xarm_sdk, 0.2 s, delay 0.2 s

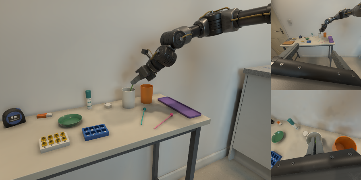R 460 -777 135, 38 -65 -66, -86 -50 0, 4. L 440 75 361, 13 -98 -18, -94 -6 -34, 110. Camera 838 -50 356, -45 -84 -31, -88 47 1
right.set_servo_cartesian([459.7, -777.1, 134.9, -180.0, -49.0, -59.9])
right.set_gripper_position(29)
left.set_servo_cartesian([439.5, 74.6, 361.1, -117.9, -67.3, -146.4])
left.set_gripper_position(850)

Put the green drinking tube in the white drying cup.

right.set_gripper_position(215)
left.set_servo_cartesian([439.4, 74.8, 361.2, -117.9, -67.3, -146.5])
